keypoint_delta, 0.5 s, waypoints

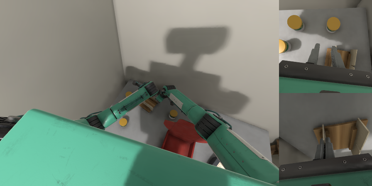R 148 861 521, -26 94 22, -65 -1 -76, 2. L -17 745 477, -40 86 31, 64 1 77, 30. Base. Camera 916, 0 83 56, 100 0 0

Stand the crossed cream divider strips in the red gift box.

R516438485497496509489495504 L499499500501501499501502499
